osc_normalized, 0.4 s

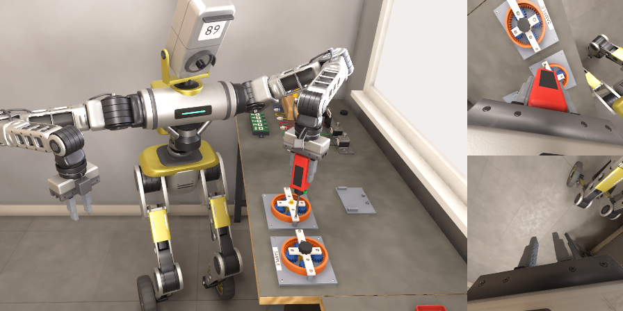R 289 -360 117, 0 0 -100, -53 84 0, 30. L 418 214 192, 1 1 -100, -86 -51 -1, 42. Base. Camera 1166 -314 773, -79 34 -51, 37 93 4

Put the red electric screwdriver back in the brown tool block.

[0.000, 0.000, 0.000, 0.000, 0.000, 0.000, 0.46, -0.029, 0.045, 0.128, -0.002, -0.005, 0.003, 0.42, 0.001, -0.001, -0.001]
